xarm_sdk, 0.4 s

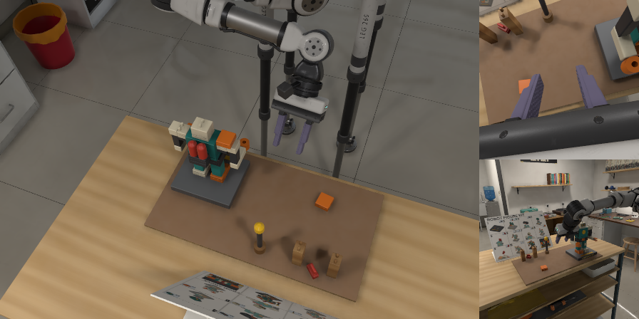R 661 105 167, 60 -3 -80, -6 -100 -1, 45. Base. Camera 1264 283 1025, -51 -26 -82, -39 92 -5
arm.set_servo_cartesian([660.7, 104.8, 167.0, -179.4, -37.0, -4.0])
arm.set_gripper_position(348)
base.move(0.0, 0.0, 0.0)

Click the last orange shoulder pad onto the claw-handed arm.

arm.set_servo_cartesian([656.4, 177.8, 105.7, -179.6, -35.5, -7.0])
arm.set_gripper_position(387)
base.move(0.0, -0.1, 0.0)
